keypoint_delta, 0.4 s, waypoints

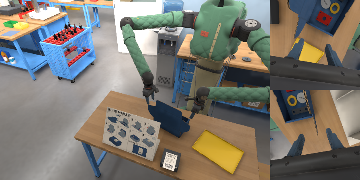R 85 953 979, 11 99 -10, -61 -1 -79, 58. L 372 956 832, -15 99 6, 42 1 91, 57. Base. Camera 1212, -3 65 76, 100 4 0

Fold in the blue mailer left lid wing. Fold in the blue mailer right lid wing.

R498501501500500500500500500 L468498447520501500485500511 B500500501
